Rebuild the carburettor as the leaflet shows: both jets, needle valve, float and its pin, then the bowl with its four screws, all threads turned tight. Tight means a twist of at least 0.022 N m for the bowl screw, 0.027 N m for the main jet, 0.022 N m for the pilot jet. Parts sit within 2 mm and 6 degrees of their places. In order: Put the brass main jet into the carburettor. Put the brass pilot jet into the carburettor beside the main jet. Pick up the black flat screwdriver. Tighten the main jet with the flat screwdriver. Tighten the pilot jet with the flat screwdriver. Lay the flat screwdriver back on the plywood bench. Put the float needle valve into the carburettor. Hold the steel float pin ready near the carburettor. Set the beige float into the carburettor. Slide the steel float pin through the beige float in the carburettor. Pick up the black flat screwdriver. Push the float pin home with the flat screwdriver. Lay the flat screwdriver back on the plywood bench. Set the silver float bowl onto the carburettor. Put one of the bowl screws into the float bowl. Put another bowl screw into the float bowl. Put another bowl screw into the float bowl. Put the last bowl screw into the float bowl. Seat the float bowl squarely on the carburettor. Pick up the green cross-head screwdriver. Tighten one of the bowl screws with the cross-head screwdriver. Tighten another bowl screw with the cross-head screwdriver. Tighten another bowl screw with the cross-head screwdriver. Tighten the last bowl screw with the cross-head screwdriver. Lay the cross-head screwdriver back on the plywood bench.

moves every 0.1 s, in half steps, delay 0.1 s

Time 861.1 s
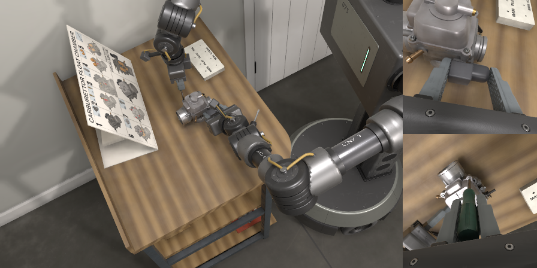C560 R451761444500600500507500600020e485676494 L474791437460557572587500549050e523719336

R499504494500628500500e499504494
R495504493500628500500e501502492
R495504495500626500500
R494504497500628500500e499506494
R494502499500628500500e501500496
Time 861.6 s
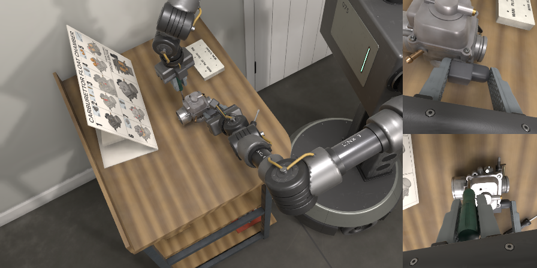C560 R451761443500600500591500542020e484677492 L474791437460557572587500549050e523719336

R492502499498628500500e501500496
R494502501500628500500e501502496
R493502503500628500500e498504498
R493502503500628500500e498504502
R495502505500626500500e498504502
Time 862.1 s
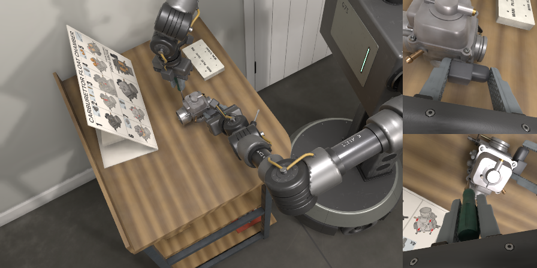C560 R449761443500600500580500440020e484677492 L474791437460557572587500549050e523719336

R495502505500620500500e499502504
R497502504500580500500
R500502502500536500500
hold
hold
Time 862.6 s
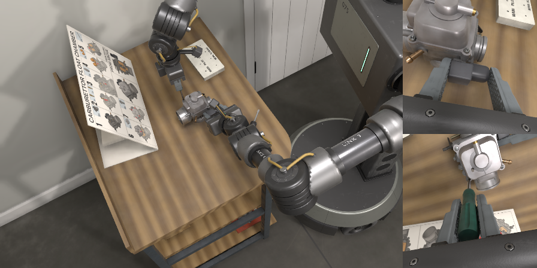C560 R448761444500600500534500406020e484677492 L474791437460557572587500549050e523719336

R500496500
R500490500
R500488500
R500490500500490500500
R502496498500452500500
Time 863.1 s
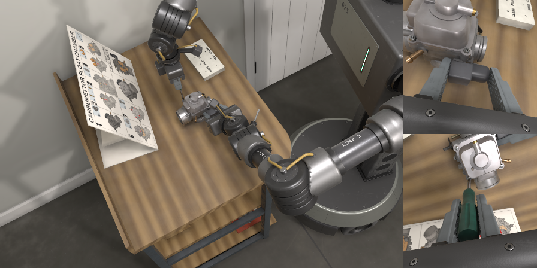C560 R448760444500600500536500407020e485676492 L474791437460557572587500549050e523719336

R503498494500408500500
R505500495500380500500
R505498495500374500500
R507500497500374500500
R506500499500374500500
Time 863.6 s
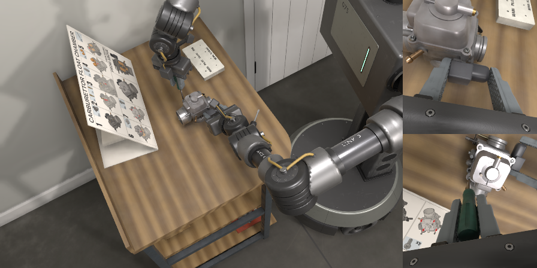C560 R449760443500600500596500472020e487672491 L474791437460557572587500549050e523719336

R506500501500374500500e506486501
R508500501500374500500e501496504
R506498503500374500500e501496508
R505498505500372500500
R505498505500372500500e501496508
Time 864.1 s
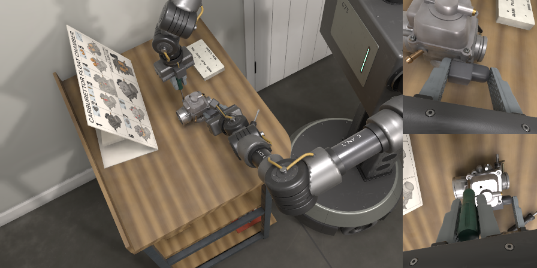C560 R451760443500600500571500571020e488669491 L474791437460557572587500549050e523719336

R505500505500374500500e498502510
R503502507500376500500
R501500508500372500500e501496508
R501498506500374500500e499500508
R499498506498374500500e499500508
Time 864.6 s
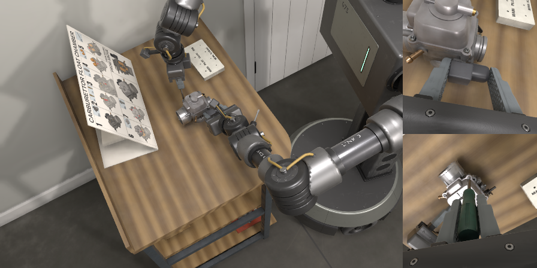C560 R452760445500600500482500598020e488669492 L474791437460557572587500549050e523719336

R495500507500374500500e499502506
R495500507500372500500e497506506
R493500505500374500500e498504502
R493500503500372500500e500500500
R494500501500374500500e501500496
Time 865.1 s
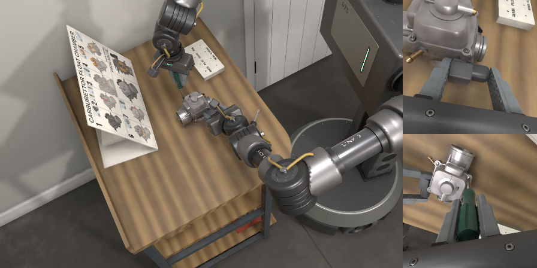C560 R450760446500600500402500522020e487670494 L474791437460557572587500549050e523719336

R494500499500380500500e498506498
R496500499500420500500
R498500500500464500500
hold
R500500500
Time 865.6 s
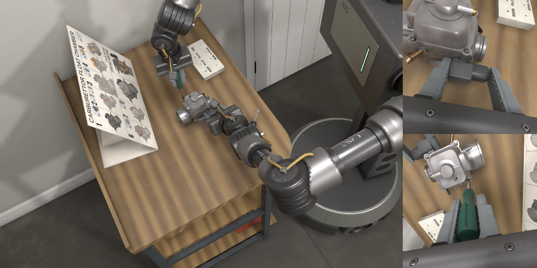C560 R449760446500600500406500465020e487670493 L474791437460557572587500549050e523719336

hold
R500502500
R500506500
R500510500
hold
hold
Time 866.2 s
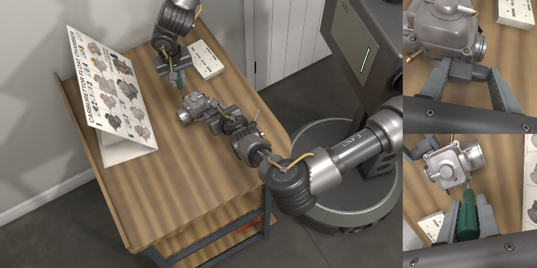C560 R449761446500600500406500465020e487671493 L474791437460557572587500549050e523719336

hold
R504502501500548500500
R506502501500596500500
R508502501500624500500
R506502499500626498500
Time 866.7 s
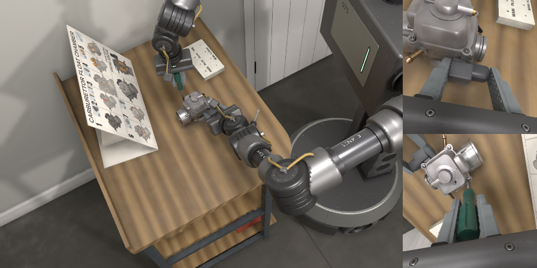C560 R450762446500600500400500504020e485674495 L474791437460557572587500549050e523719336

R507502497500628498500e493516503
R507502495500626500500e498506500
R507502495500626500500e500500498
R505502495500628500500e501500496
R501502492500628498500e501502494
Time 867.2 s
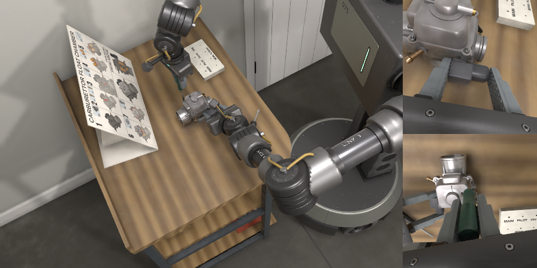C560 R451762445500600500456500590020e484676495 L474791437460557572587500549050e523719336

R501502492500626498500e502500490
R499502492500628500500e500502490
R499502494500628500500e499504494
R497502495500628500500e499502492
R495502495500626500500e499506494
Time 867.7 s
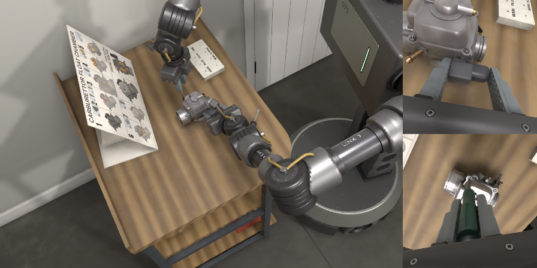C560 R451762444500600500557500582020e485676493 L474791437460557572587500549050e523719336

R494502497500628500500e501502492
R492502497500628500500e501502492
R492502499500628500500e501502496
R492502501500628500500e501500496
R493502503500628500500e498506500
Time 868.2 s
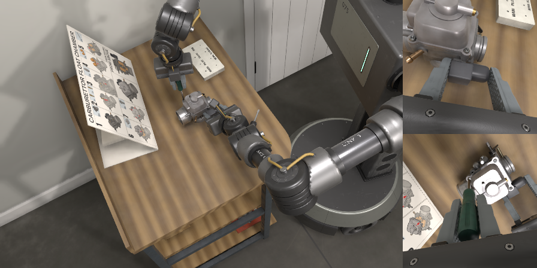C560 R450762443500600500600500500020e485677492 L474791437460557572587500549050e523719336

R493502505500626500500e500504502
R495502505500628500500e499500504
R495502505500620500500
R497502504500580500500e499502506
hold
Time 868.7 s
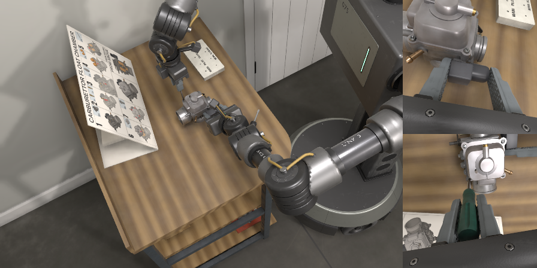C560 R448762444500600500542500409020e484678492 L474791437460557572587500549050e523719336

R500502502
R500500500500500500500
R500496500
R500490500
R500488500
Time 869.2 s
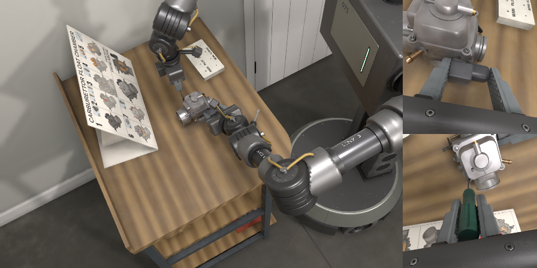C560 R448761444500600500534500406020e485677492 L474791437460557572587500549050e523719336

R500490500500492500500
R502494498500452500500
R503498496500408500500
R505500495500378500500
R505500495500374500500
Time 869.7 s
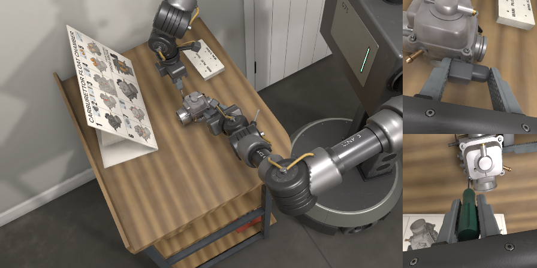C560 R449760444500600500560500420020e485675492 L474791437460557572587500549050e523719336

R507498497500374500500
R506498499500372502500e508482499
R508498501498372500500e503490505
R508500501500374500500e501496506
R506498503500374500500e501496506
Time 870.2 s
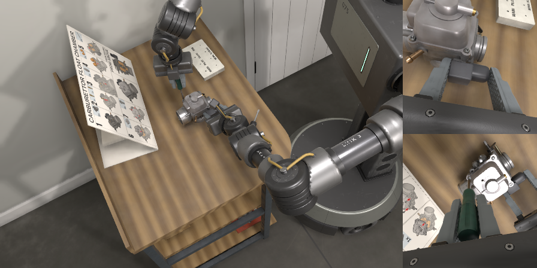C560 R450760443500600500599500514020e487671491 L474791437460557572587500549050e523719336

R506500503500374500500
R505500505500372500500e501496508
R505500507500374500500e498500510
R503500509500374500500
R501500506500372500500e501496506
